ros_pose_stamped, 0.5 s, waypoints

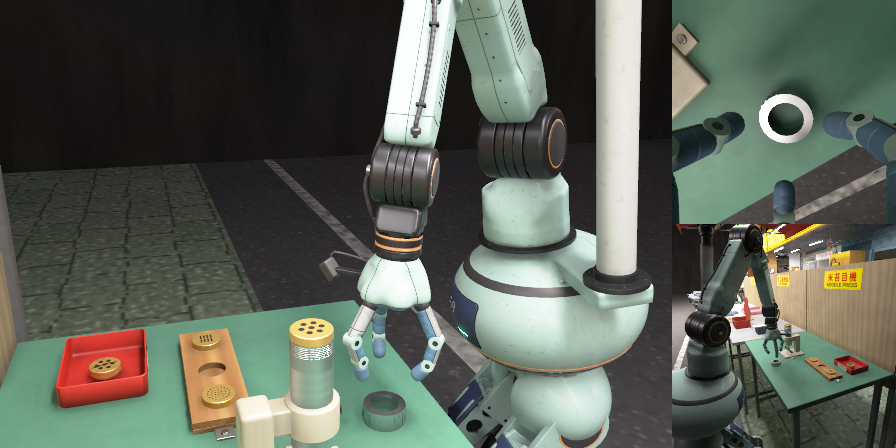R 241 283 85, 6 7 -100, -83 -55 -9, 67, tips 0 -41 146, 36 21 146, -36 21 146. Base. Camera 371 971 498, -8 -95 -30, -100 8 1
pose: {position: {x: 0.2407, y: 0.2834, z: 0.0848}, orientation: {x: -0.879, y: 0.474, z: -0.013, w: 0.044}}
gripper: {position: 0.0670}
thumb: {thumb_x: 0.0000, thumb_y: -0.0415, thumb_z: 0.1462}
index: {index_x: 0.0360, index_y: 0.0207, index_z: 0.1461}
middle: {middle_x: -0.0358, middle_y: 0.0210, middle_z: 0.1462}
base: {forward: 0.0000, left: 0.0000, turn_left: 0.000}

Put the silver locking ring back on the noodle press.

pose: {position: {x: 0.2419, y: 0.2868, z: 0.0184}, orientation: {x: -0.882, y: 0.472, z: 0.001, w: -0.003}}
gripper: {position: 0.0675}
thumb: {thumb_x: 0.0000, thumb_y: -0.0422, thumb_z: 0.1459}
index: {index_x: 0.0363, index_y: 0.0208, index_z: 0.1461}
middle: {middle_x: -0.0360, middle_y: 0.0213, middle_z: 0.1460}
base: {forward: -0.0001, left: 0.0000, turn_left: 0.000}
